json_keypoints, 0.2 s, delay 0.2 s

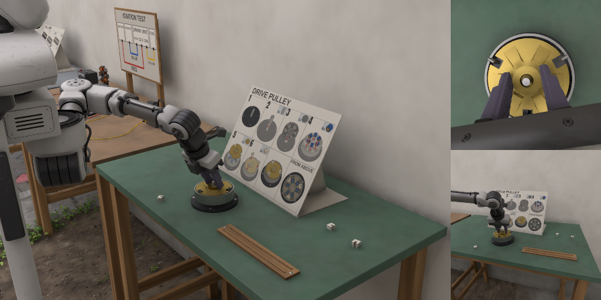R 659 76 62, 40 14 -91, 31 -95 -1, 35. Base. Camera 104 -1110 676, 42 83 -37, 89 -46 -4
{"arm": {"points": [611.3, 59.5, 171.1, 650.8, 101.9, 62.5, 667.9, 49.8, 62.2]}, "base": [0.0, 0.0, 0.000]}

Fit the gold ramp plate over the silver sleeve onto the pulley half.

{"arm": {"points": [611.4, 60.1, 170.0, 648.2, 109.8, 61.3, 670.0, 43.4, 60.8]}, "base": [0.1, -0.2, 0.000]}
